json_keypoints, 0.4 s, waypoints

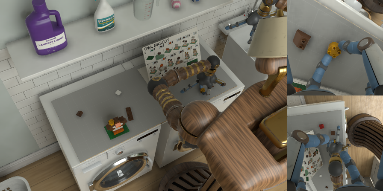R 474 -477 439, 0 0 -100, -62 79 0, 44, tips 0 -32 179, 143 0 160, 0 32 179, -145 0 158. L 497 -255 34, 0 1 -100, -96 29 0, 29, tips 0 24 179, 143 0 160, 0 -24 179, -146 0 157. Base. Camera -266 742 1674, 46 -32 -83, -50 -86 5
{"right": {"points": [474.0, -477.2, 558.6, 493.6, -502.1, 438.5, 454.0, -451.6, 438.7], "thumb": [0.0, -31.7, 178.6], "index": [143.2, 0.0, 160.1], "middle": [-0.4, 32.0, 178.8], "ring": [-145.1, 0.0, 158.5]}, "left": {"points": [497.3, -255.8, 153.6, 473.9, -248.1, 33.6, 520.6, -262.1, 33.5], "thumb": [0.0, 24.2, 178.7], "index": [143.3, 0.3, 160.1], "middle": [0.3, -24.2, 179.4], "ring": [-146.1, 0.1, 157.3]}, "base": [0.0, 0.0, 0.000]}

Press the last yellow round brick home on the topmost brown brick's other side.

{"right": {"points": [474.1, -477.3, 558.4, 493.7, -502.3, 438.3, 454.2, -451.9, 438.5], "thumb": [0.0, -31.8, 178.6], "index": [146.6, 0.0, 156.7], "middle": [-0.4, 32.2, 178.8], "ring": [-146.8, 0.0, 157.6]}, "left": {"points": [497.3, -256.0, 156.2, 482.8, -251.0, 36.3, 511.6, -259.6, 36.2], "thumb": [0.0, 3.1, 165.5], "index": [138.1, 0.3, 164.2], "middle": [0.3, 7.8, 158.4], "ring": [-139.1, 0.1, 163.3]}}
